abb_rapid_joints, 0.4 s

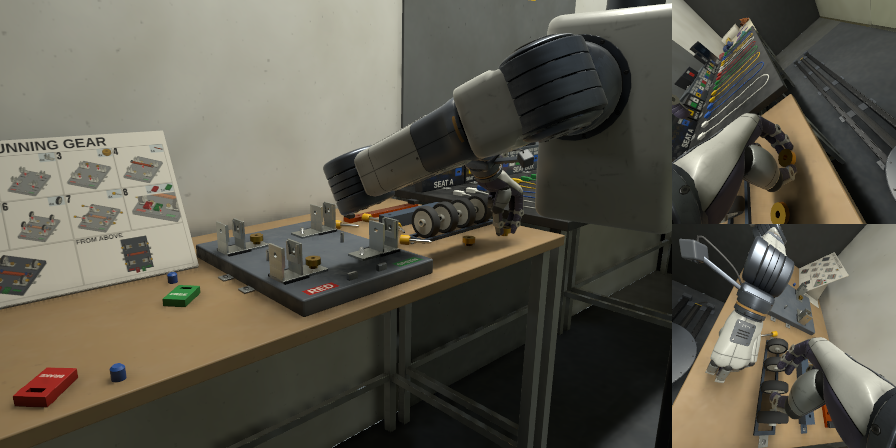R joints 92 90 -86 126 110 -61 -29, 395 -291 991, 0 0 -100, 47 88 0, 36, tips 15 21 124, 24 73 125, 6 72 125, -10 40 66, -22 39 60. L joints 65 -1 -87 101 64 -61 4, 316 -222 859, 0 0 -100, 11 99 0, 20, tips 15 -27 124, 24 -62 125, 6 -63 125, -10 -40 62, -21 -40 56. Torso joints 656. Base. Camera -167 830 1164, 66 -70 -25, -73 -68 -2
T_ROB_R: MoveAbsJ [92.0,89.7,-86.3,126.4,110.4,-61.2,-29.1], vmax, fine, tool0;
T_ROB_R: g_MoveTo 36.1;
T_ROB_R: Set_thumb [14.6,21.3,124.0];
T_ROB_R: Set_index [23.8,72.6,125.3];
T_ROB_R: Set_middle [6.2,72.2,125.2];
T_ROB_R: Set_ring [-10.0,40.2,65.9];
T_ROB_R: Set_little [-21.6,39.2,59.9];
T_ROB_L: MoveAbsJ [65.4,-1.4,-86.6,100.8,64.0,-61.2,3.9], vmax, fine, tool0;
T_ROB_L: g_MoveTo 20.2;
T_ROB_L: Set_thumb [14.9,-27.2,124.0];
T_ROB_L: Set_index [24.4,-61.7,125.4];
T_ROB_L: Set_middle [6.5,-63.3,125.2];
T_ROB_L: Set_ring [-9.6,-40.4,61.6];
T_ROB_L: Set_little [-21.0,-39.5,55.9];
Set_torso [656.5];
Set_base [0.0,0.0,0.0];

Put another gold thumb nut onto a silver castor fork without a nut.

T_ROB_R: MoveAbsJ [92.0,89.8,-86.4,126.3,110.5,-61.2,-29.3], vmax, fine, tool0;
T_ROB_R: g_MoveTo 36.3;
T_ROB_R: Set_thumb [14.5,21.4,124.0];
T_ROB_R: Set_index [24.5,72.4,125.4];
T_ROB_R: Set_ring [-10.1,40.2,65.8];
T_ROB_R: Set_little [-21.0,39.2,59.1];
T_ROB_L: MoveAbsJ [67.1,14.0,-80.1,120.0,53.1,-72.5,31.9], vmax, fine, tool0;
T_ROB_L: g_MoveTo 4.8;
T_ROB_L: Set_thumb [16.8,-45.2,119.0];
T_ROB_L: Set_index [22.4,-52.6,122.4];
T_ROB_L: Set_middle [5.3,-55.2,122.2];
T_ROB_L: Set_ring [-9.5,-41.3,57.1];
T_ROB_L: Set_little [-20.6,-39.5,53.3];
